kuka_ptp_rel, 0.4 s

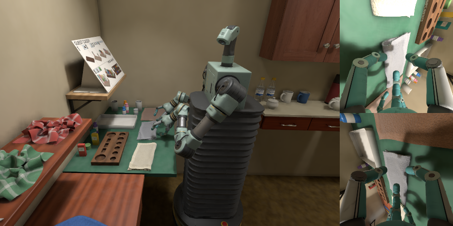R joints -3 37 -23 139 37 -93 -79, 415 -226 864, 71 10 -70, -63 54 -56, 48, tips 0 -32 147, 28 16 147, -28 16 147. L joints 33 10 -78 123 37 -127 -26, 415 -48 864, 70 -15 -70, 65 55 53, 49, tips 0 32 147, 28 -16 147, -28 -17 146. Torso joints 410. Base. Camera 350 1054 1511, -2 -90 -43, -100 0 4

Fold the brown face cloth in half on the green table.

R: PTP_REL {A1 8.11, A2 -1.03, A3 0.84, A4 2.47, A5 20.60, A6 -21.64, A7 11.31}
R: GRIP(49.0)
L: PTP_REL {A1 -3.40, A2 -5.95, A3 11.30, A4 1.39, A5 16.48, A6 -17.13, A7 2.04}
L: GRIP(48.3)
